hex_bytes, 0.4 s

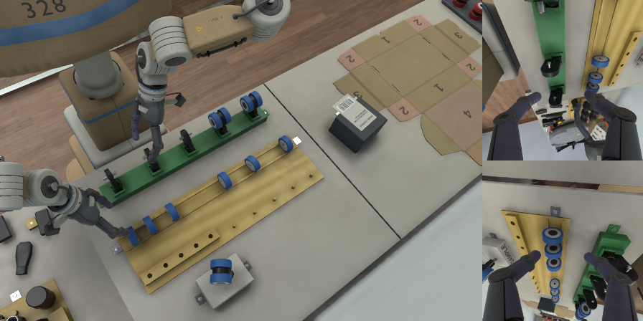R -217 850 283, 39 92 9, -58 17 80, 70, tips 0 -44 146, 0 43 147. L -165 802 453, -19 90 -38, 57 -21 -79, 70, tips 0 43 146, 0 -43 146. Base. Camera 942, 8 88 47, 100 -9 0

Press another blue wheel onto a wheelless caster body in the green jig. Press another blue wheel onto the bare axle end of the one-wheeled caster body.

68A7998EF800800800714800800800800800800C4D97377281C8017F272A800800800800800800800800800
